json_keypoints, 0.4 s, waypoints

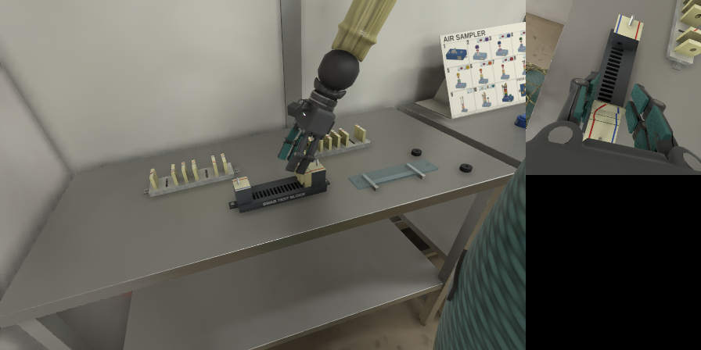R 568 -204 99, 27 40 -87, 82 -57 0, 51. Base. Camera 232 259 457, 57 -59 -57, -76 -64 -10
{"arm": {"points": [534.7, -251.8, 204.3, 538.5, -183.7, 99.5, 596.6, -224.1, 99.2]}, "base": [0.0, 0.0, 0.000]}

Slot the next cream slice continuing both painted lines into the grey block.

{"arm": {"points": [533.8, -252.8, 201.9, 541.7, -187.2, 97.2, 592.2, -222.0, 97.1]}, "base": [0.6, 0.0, 0.000]}
